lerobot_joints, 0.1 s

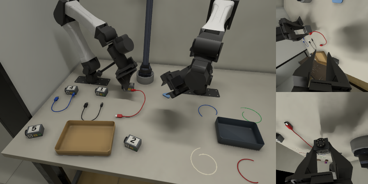R joints 66 -25 139 34 86 -33, 172 -70 72, 14 52 -85, -96 -13 -24, 40. L joints 18 -2 107 67 46 -16, 265 119 152, -12 -69 -71, 56 55 -62, 36. Camera 803 100 565, -76 -14 -63, -17 99 0
{"right_j1.pos": 66.4, "right_j2.pos": -25.0, "right_j3.pos": 138.8, "right_j4.pos": 34.2, "right_j5.pos": 85.5, "right_j6.pos": -33.3, "right_grip.pos": 53, "left_j1.pos": 17.9, "left_j2.pos": -1.6, "left_j3.pos": 107.0, "left_j4.pos": 66.7, "left_j5.pos": 46.1, "left_j6.pos": -15.7, "left_grip.pos": 48}

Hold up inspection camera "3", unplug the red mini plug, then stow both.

{"right_j1.pos": 73.5, "right_j2.pos": -25.5, "right_j3.pos": 138.8, "right_j4.pos": 32.5, "right_j5.pos": 94.3, "right_j6.pos": -32.7, "right_grip.pos": 40, "left_j1.pos": 21.5, "left_j2.pos": 0.5, "left_j3.pos": 105.5, "left_j4.pos": 68.0, "left_j5.pos": 43.0, "left_j6.pos": -18.6, "left_grip.pos": 48}
